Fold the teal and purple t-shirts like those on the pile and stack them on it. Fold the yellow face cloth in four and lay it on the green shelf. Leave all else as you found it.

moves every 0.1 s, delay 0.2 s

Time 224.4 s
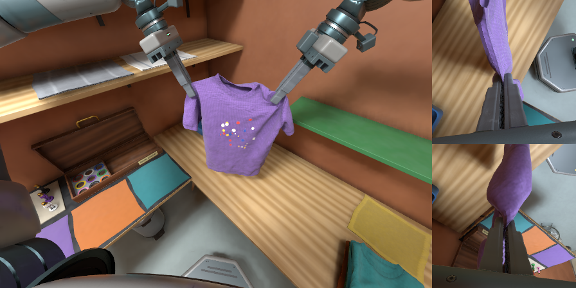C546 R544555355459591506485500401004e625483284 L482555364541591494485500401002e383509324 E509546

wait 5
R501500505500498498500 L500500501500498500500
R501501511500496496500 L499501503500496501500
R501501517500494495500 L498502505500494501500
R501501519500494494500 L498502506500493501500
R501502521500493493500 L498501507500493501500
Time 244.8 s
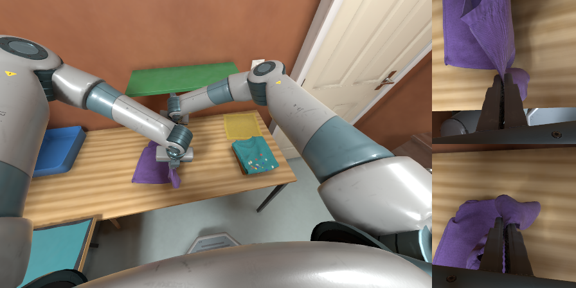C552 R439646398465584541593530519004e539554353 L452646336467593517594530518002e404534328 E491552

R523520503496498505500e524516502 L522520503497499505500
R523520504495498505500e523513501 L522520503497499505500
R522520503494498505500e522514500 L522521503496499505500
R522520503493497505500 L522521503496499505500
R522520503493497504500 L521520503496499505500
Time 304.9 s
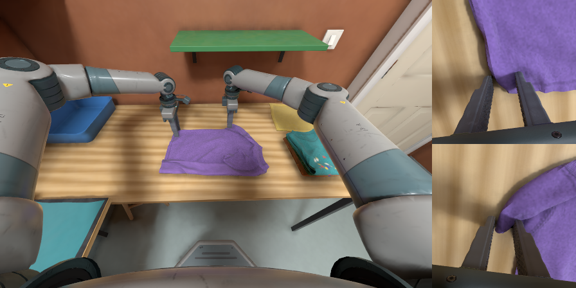C549 R519633407500600500501500400028e577558345 L449634390500600500501500400034e393539332 E500549

R501502499 L501502499
L500503499
hold
hold
R500501499
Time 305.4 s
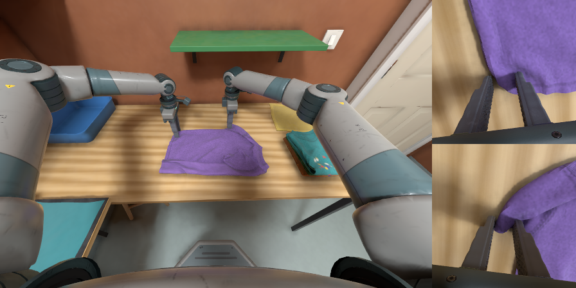C549 R519634407500600500501500400028e577559345 L449635391500600500501500400034e393540333 E500549

R500502499
hold
L501502499501500500496
L501502498
R501501499500500500495 L500502497500500500496
R501502498 L500502496
R501502497501501500495 L500502496500500500496
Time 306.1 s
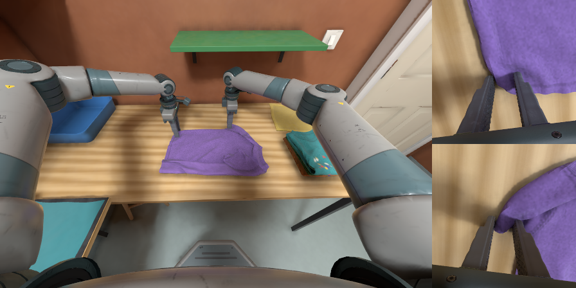C549 R518635407500600500501500400028e577559345 L449635391500600500501500400026e393540333 E500549

R501501496 L500502496
R500501496501500500496 L500502496500500500496
R500502496 L500502496
R500502496500500500496 L500502496500499501496
R501502496 L500502495
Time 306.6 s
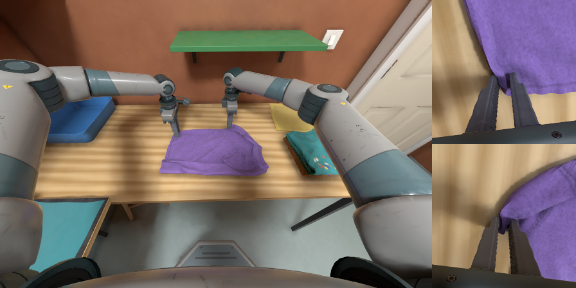C549 R518635406500600501501501400015e578559345 L449635389501600500501500400018e392540332 E500549

R501502496500500500494 L500502495500500501493
R501502495500500500494 L500502494500500500493
R500502494 L500502494
L499502495500500500495
hold
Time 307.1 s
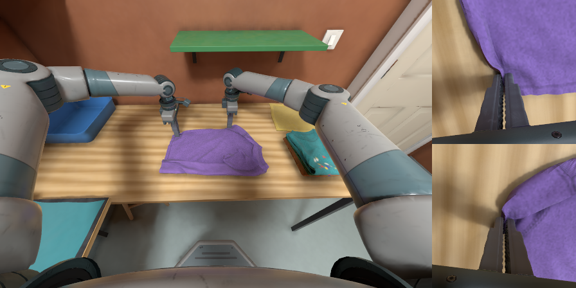C549 R519635405500600501501501400004e579559345 L450635388500600500501500400004e391540332 E500549

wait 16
L500502498
hold
hold
R502497499502502501500 L500500498
R504493500504504501500 L500498498
R506489502507506501500 L500497498
R507486504509507501500 L500495499
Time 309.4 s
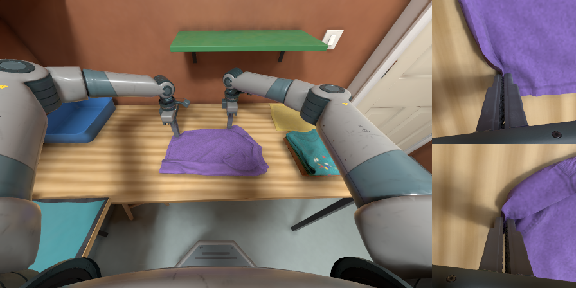C549 R519634405500600501501501400004e580559345 L450635387500600500501500400002e391540331 E500549

R508485505510508501500 L500494499500500501500
R509486506510509502500 L500494499
R511489506509509502500 L500495499501500501500
R513492507508510502500 L500495500503500500500
R513493508507509502500 L500496500504500500500
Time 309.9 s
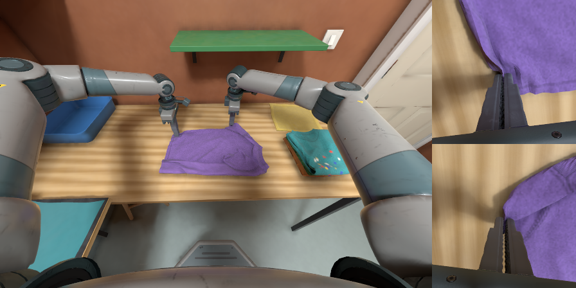C549 R521629407499599514490514401004e588556343 L449633387500600500501500400002e391539331 E500549

R514494509506509502500 L500496499504500500500
R514495509506509503500 L501497499504500500500
R515496509506509503500 L501497499504500500500
R514497508505508502500 L501498500503500500500
R512498507505506501500 L500498500503500500500
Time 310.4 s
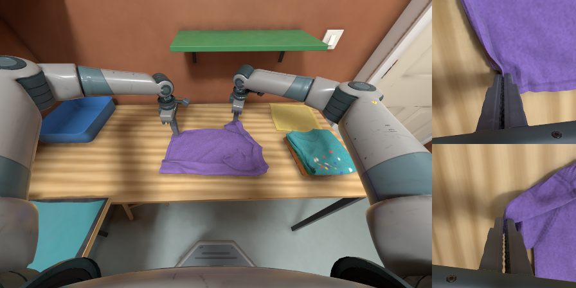C549 R527627411499597524475523406004e595555341 L449632387499600505501505400002e389537330 E500549

R508499504503504501500
hold
R501499500
hold
hold
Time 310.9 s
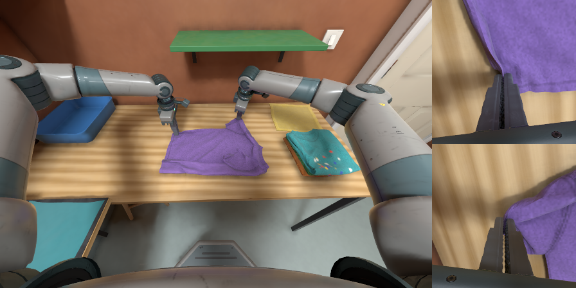C549 R531626414499595530467528410004e599556340 L449632387499600508501508400002e388537329 E500549

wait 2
R501492497502499499500e499493501 L501497498502500500500
R500485495504497498500 L501495498503500500500
R500478493506496498500 L500493497504500500500
R500477490506495498500 L500493497505500500500
R501478489506495497500 L500493497505500500500
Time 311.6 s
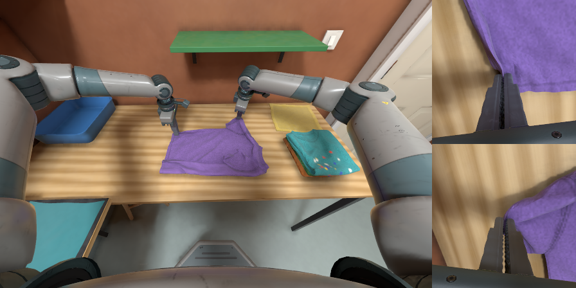C549 R531623413499594534470532410004e601553339 L449631387499599511501511401002e387536329 E500549

R500479487506494497500 L501494497506500499500
R500480484505494497500 L500494496506500499500
R500480480503494497500 L499494495506500500500
R500481476502494497500 L500493494506500500500
R500482473502494497500 L500494494507500500500
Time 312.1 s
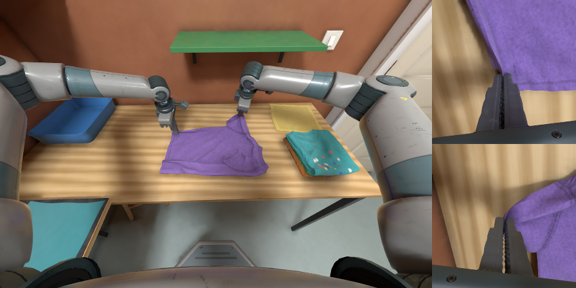C549 R531615408500591541478540411004e605550338 L449629386500598519501519402002e384535327 E500549

R501485471502494497500 L500495494507500500500
R500488469502494497500 L500495493507500500500e496496496
R500490468501494497500e511492494 L501496493507500500500
R500492467500494497500e508490495 L501496493507500500500
R500493465499494497500 L500496492507500500500
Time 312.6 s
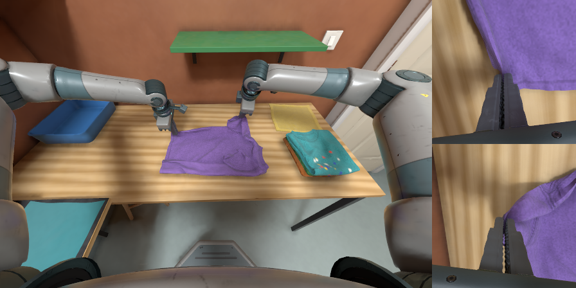C549 R531608395500590544489544411004e611544335 L449626384500596530501530404002e380532324 E500549

R499495464499494497500 L500497492507500500500
R499496464500494497500 L500497492507500500500
R500497463500495497500 L500498492507500500500
R500499463499496498500 L500499492506500500500
R500501464 L500499492506500500500
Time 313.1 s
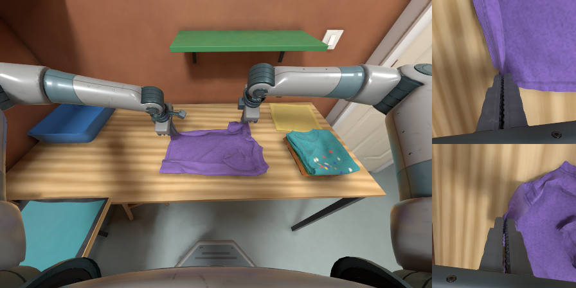C549 R531606381500590544498544410004e614541333 L449625381500592539501539408002e378532322 E500549

R500504464 L500500492506500500500
R500506464499500500500 L500500493506500500500
R500508465498500500500 L501500493506500500500
R500509466e501502500 L501500493505500500500
R500510467498500500500 L500501492505500500500
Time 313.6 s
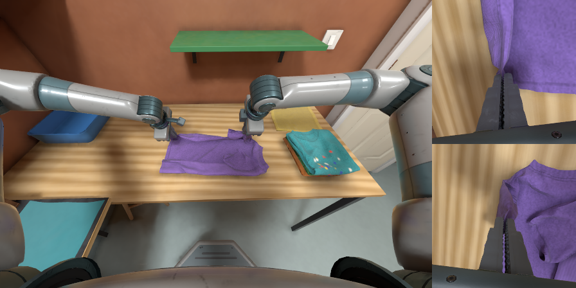C549 R531607365500590544501544410004e616542332 L449625378500588547501547412002e375534320 E500549

R500511467498500500500 L500502492505500500500
R499514468498500500500 L500503493506500500500
R499516470498500500500 L500503494506500500500
R500518474498500500500 L500503494505500500500
R500519477497500500500 L501503495504500500500e502505502
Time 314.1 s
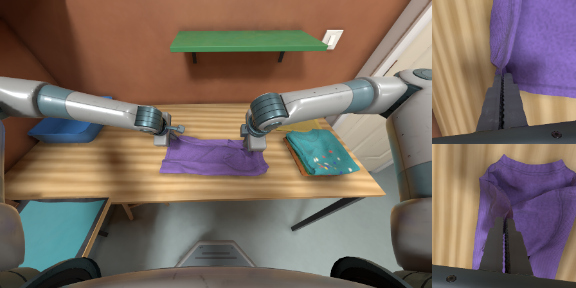C549 R531612352500591541501541409004e616544332 L449626375500584554501554416002e374537320 E500549

R500520481497500500500 L501504495504500500500
R500520483497500500500 L501504496504500500500
R500521486 L500505497504500500500
R500521488498500500500 L500505497503500500500
R500521490498500500500 L500505497503500500500
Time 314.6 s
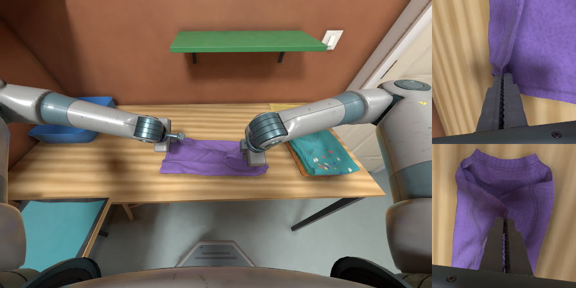C549 R531621343500593538501538407004e614550333 L449629374499581559501559419002e373540320 E500549

R500519493 L500504498
R501513495499500500500 L500502499502500500500
hold
hold
hold
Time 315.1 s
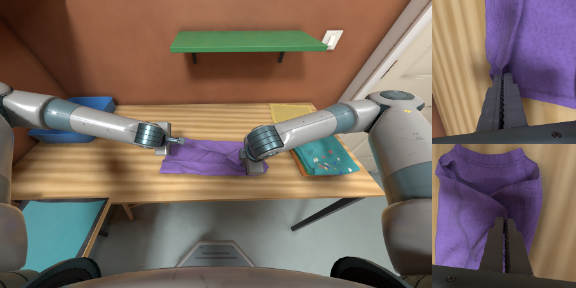C549 R532630340500593536501536407004e614557333 L449631373500579562501562421002e373543320 E500549

R500499499
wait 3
L500498496498500500500
L500496492496500500500
L499495489495500500500
L499496488494500500500
L498498487494500501500
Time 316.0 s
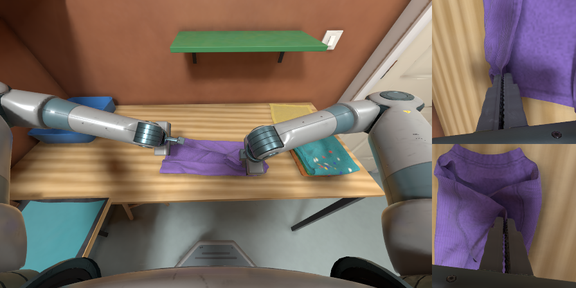C549 R532630340500593536501536407004e614557333 L449630371500581559501559419002e373542319 E500549

L498499487494500501500
L498501487494500500500
L498502489495500500500
L499502492
hold
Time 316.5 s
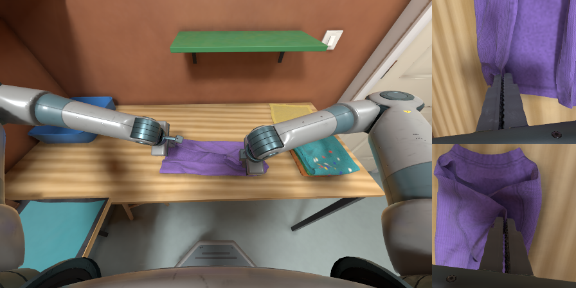C549 R532630340500593536501536407004e614557333 L448630367499585552501552415002e372540318 E500549

hold
hold
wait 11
R500499499500500500516 L500499499500500500518
hold
hold
